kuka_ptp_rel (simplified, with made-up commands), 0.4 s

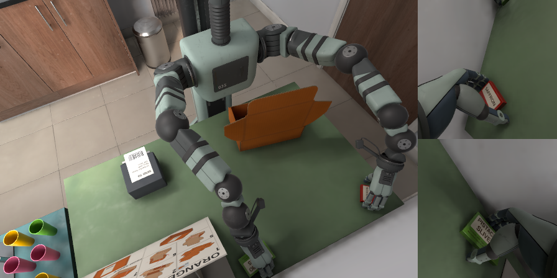R joints 115 17 43 55 35 -18 -46, 708 -191 11, 1 -1 -100, 98 18 1, 72, tips 12 -3 104, 18 81 106, 3 81 105, -11 82 102. L joints 109 25 58 48 40 -34 -87, 684 206 12, 1 0 -100, -75 66 -1, 74, tips 12 4 104, 18 -83 105, 3 -82 105, -11 -82 102. Torso joints 517. Base. Camera 749 -293 821, -50 14 -86, 40 91 -9

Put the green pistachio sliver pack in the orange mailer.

R: PTP_REL {A1 -0.03, A2 -0.01, A3 0.00, A4 -0.05, A5 -0.01, A6 -0.03, A7 -0.01}
R: GRIP(46.8)
R: SET_thumb({thumb_x 0.0, thumb_y 13.9, thumb_z 0.0})
R: SET_index({index_x 0.0, index_y -13.5, index_z 0.1})
R: SET_middle({middle_x 0.2, middle_y -13.9, middle_z -0.2})
R: SET_ring({ring_x 0.0, ring_y -13.3, ring_z 0.0})
L: PTP_REL {A1 0.02, A2 0.04, A3 0.04, A4 0.12, A5 0.02, A6 0.08, A7 0.02}
L: GRIP(48.8)
L: SET_thumb({thumb_x 0.1, thumb_y -13.0, thumb_z 0.1})
L: SET_index({index_x 0.0, index_y 13.4, index_z 0.1})
L: SET_middle({middle_x 0.0, middle_y 13.8, middle_z 0.0})
L: SET_ring({ring_x 0.0, ring_y 13.4, ring_z 0.0})
